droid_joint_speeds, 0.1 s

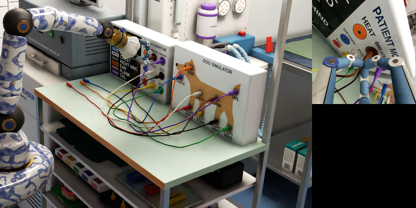R joints 18 3 16 104 3 19 56, 638 -21 177, 81 -1 -58, 28 -87 41, 1, tips 0 -9 132, 6 4 129, -8 6 133. Torso joints 369. Base. Camera -543 -1580 842, 57 72 -40, 80 -60 5

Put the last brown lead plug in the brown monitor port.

[-0.02, 0.03, 0.00, -0.06, -0.05, 0.03, 0.05, 1.00, 0.000, 0.015, -0.005, -0.019, -0.013, -0.016, 0.009, -0.005, -0.005, 0.000, 0.000, 0.000, 0.00]
